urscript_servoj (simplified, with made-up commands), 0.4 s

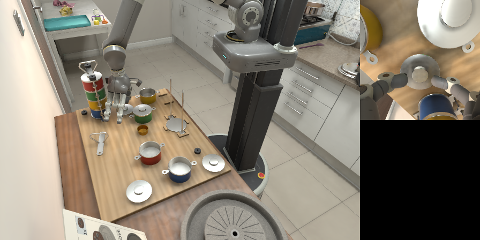R joints 6 53 7 99 -19 34 -65, 613 -3 43, 0 0 -100, 43 90 0, 42, tips 0 -34 158, 30 125 157, 0 31 160, -30 125 157. Torso joints 855. Base. Camera 569 918 701, -19 -74 -64, -97 24 1
servoj([0.1000, 0.9179, 0.1181, 1.7305, -0.3387, 0.5858, -1.1345])
rq_move(184)
set_thumb([0.000, -0.034, 0.158])
set_index([0.030, 0.125, 0.157])
set_middle([0.000, 0.031, 0.160])
set_ring([-0.030, 0.125, 0.157])
set_torso([0.855])
set_base([0.000, 0.000, 0.0000])

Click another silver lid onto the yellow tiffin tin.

servoj([0.0912, 0.9340, 0.1107, 1.7324, -0.3339, 0.5555, -1.1133])
set_thumb([0.000, -0.035, 0.158])
set_index([0.030, 0.126, 0.157])
set_ring([-0.030, 0.126, 0.157])
set_base([0.000, 0.000, -0.0002])
